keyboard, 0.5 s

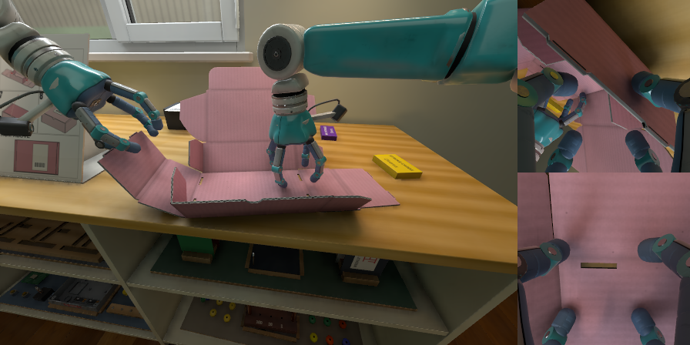R 75 203 343, 16 99 2, -64 12 -76, 70, tips 0 -41 123, 41 0 123, 0 42 123, -43 0 123. L -194 115 304, 65 76 5, -75 66 -6, 57, tips 0 36 123, 34 0 123, 0 -34 123, -35 0 123. Base. Head 0 31. Camera 224, 0 51 86, 100 0 0

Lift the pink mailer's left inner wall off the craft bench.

R> z21 ring 1 0 0 L> d25 r24 w1 x3 index -3 0 0 middle 0 3 0 ring 2 0 0
